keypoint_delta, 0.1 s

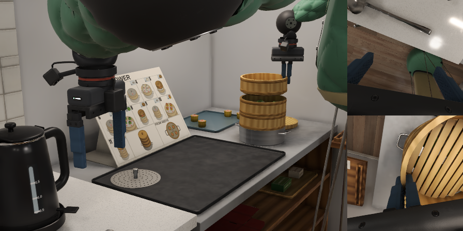R 407 300 1685, 0 100 0, -99 0 13, 5. L -134 264 795, 0 100 0, 45 0 89, 110. Base. Camera 529, 0 25 97, 100 1 0

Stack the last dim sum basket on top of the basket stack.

R500501500496500500505500499 L500500500
